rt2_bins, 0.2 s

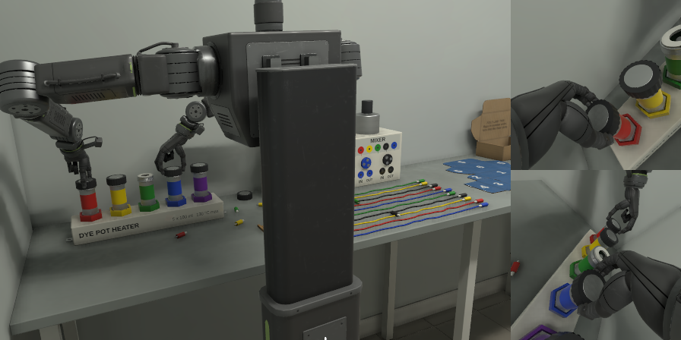R 489 146 178, 1 -2 -100, 11 99 -2, 52, tips 13 7 105, 20 72 105, 6 72 105, -8 34 51, -17 34 46. L 499 411 178, -2 0 -100, -98 19 2, 52, tips 13 -8 105, 19 -74 106, 5 -73 105, -8 -34 52, -17 -33 47. Base. Camera -825 452 528, 88 -40 -27, -43 -90 -4

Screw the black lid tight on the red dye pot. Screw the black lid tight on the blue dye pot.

0 128 128 127 128 129 69 135 128 128 128 128 128 128 128 128 128 128 128 128 128 128 128 128 129 128 129 127 66 137 128 128 128 129 129 127 128 129 127 128 128 127 128 128 128 128 128 128
